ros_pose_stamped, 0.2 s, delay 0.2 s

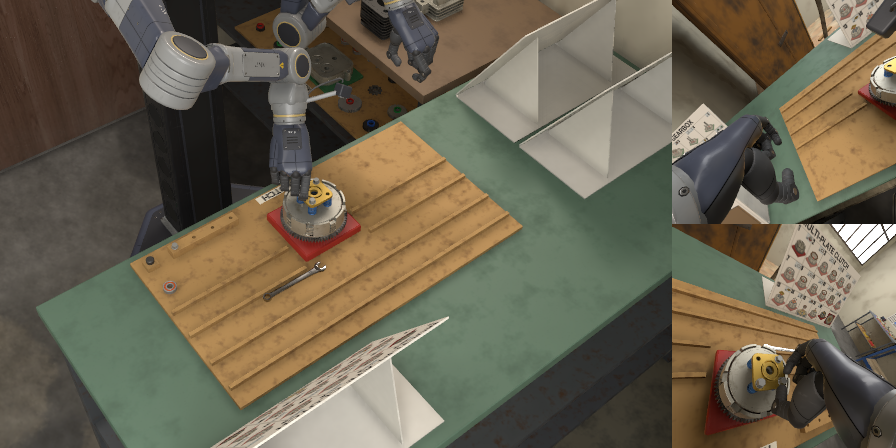R 424 -51 108, 3 -2 -100, 85 -53 3, 8, tips 18 30 106, 18 64 108, 6 43 72, -10 41 62, -22 40 56. L 362 259 202, 0 0 -100, -100 0 0, 24, tips 16 -20 106, 16 -74 108, 6 -44 74, -10 -40 66, -22 -39 59. Base. Camera 1306 -699 1303, -49 42 -76, 61 79 3
right_pose: {position: {x: 0.4242, y: -0.0507, z: 0.1079}, orientation: {x: 0.875, y: 0.484, z: 0.008, w: 0.014}}
right_gripper: {position: 0.0083}
right_thumb: {thumb_x: 0.0176, thumb_y: 0.0301, thumb_z: 0.1063}
right_index: {index_x: 0.0183, index_y: 0.0636, index_z: 0.1077}
right_middle: {middle_x: 0.0062, middle_y: 0.0431, middle_z: 0.0722}
right_ring: {ring_x: -0.0102, ring_y: 0.0407, ring_z: 0.0623}
right_little: {little_x: -0.0222, little_y: 0.0403, little_z: 0.0558}
left_pose: {position: {x: 0.3625, y: 0.2591, z: 0.2022}, orientation: {x: -0.709, y: 0.705, z: -0.002, w: 0.000}}
left_gripper: {position: 0.0240}
left_thumb: {thumb_x: 0.0161, thumb_y: -0.0202, thumb_z: 0.1064}
left_index: {index_x: 0.0163, index_y: -0.0744, index_z: 0.1079}
left_middle: {middle_x: 0.0062, middle_y: -0.0439, middle_z: 0.0739}
left_ring: {ring_x: -0.0097, ring_y: -0.0405, ring_z: 0.0661}
left_little: {little_x: -0.0215, little_y: -0.0390, little_z: 0.0595}
base: {forward: 0.0000, left: 0.0000, turn_left: 0.000}

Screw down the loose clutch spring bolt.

right_pose: {position: {x: 0.4258, y: -0.0510, z: 0.1080}, orientation: {x: 0.662, y: 0.750, z: 0.012, w: 0.012}}
right_gripper: {position: 0.0084}
right_thumb: {thumb_x: 0.0178, thumb_y: 0.0304, thumb_z: 0.1069}
right_index: {index_x: 0.0181, index_y: 0.0640, index_z: 0.1073}
right_middle: {middle_x: 0.0065, middle_y: 0.0431, middle_z: 0.0743}
right_ring: {ring_x: -0.0102, ring_y: 0.0407, ring_z: 0.0653}
right_little: {little_x: -0.0212, little_y: 0.0403, little_z: 0.0576}
left_pose: {position: {x: 0.3625, y: 0.2590, z: 0.2022}, orientation: {x: -0.709, y: 0.705, z: -0.002, w: 0.001}}
left_gripper: {position: 0.0244}
left_thumb: {thumb_x: 0.0161, thumb_y: -0.0201, thumb_z: 0.1064}
left_index: {index_x: 0.0159, index_y: -0.0745, index_z: 0.1082}
left_middle: {middle_x: 0.0062, middle_y: -0.0439, middle_z: 0.0740}
left_ring: {ring_x: -0.0098, ring_y: -0.0405, ring_z: 0.0662}
left_little: {little_x: -0.0213, little_y: -0.0390, little_z: 0.0595}
